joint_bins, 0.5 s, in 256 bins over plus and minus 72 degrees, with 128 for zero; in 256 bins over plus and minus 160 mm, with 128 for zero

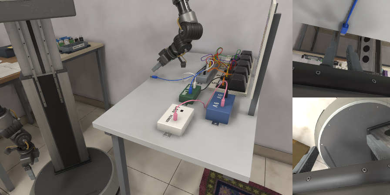R joints 2 0 -115 18 -2 -18 32, 55 -170 453, 0 0 -100, -99 11 0, 110. L joints 23 81 -79 88 -71 19 -58, 68 545 859, -59 -39 -71, 55 -83 1, 25. Torso joints 859. Base. Camera 958 63 1239, -79 37 -48, 44 89 -4

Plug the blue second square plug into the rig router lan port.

128 129 129 130 128 127 127 255 132 125 122 125 130 129 127 58 128 128 128 128
